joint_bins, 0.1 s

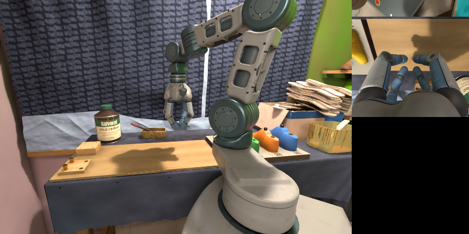R joints 57 -46 -20 131 1 69 -8, 368 -184 137, 0 -1 -100, 100 -7 0, 27, tips 0 -23 158, 23 0 158, 0 23 157, -23 0 158. Torso joints 448. Base. Camera 55 339 324, 51 -82 -25, -85 -53 1

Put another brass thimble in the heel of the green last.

117 130 136 121 128 127 140 42 128 128 128 128 128 128 128 128 128 128 128 128 128 128 128 128
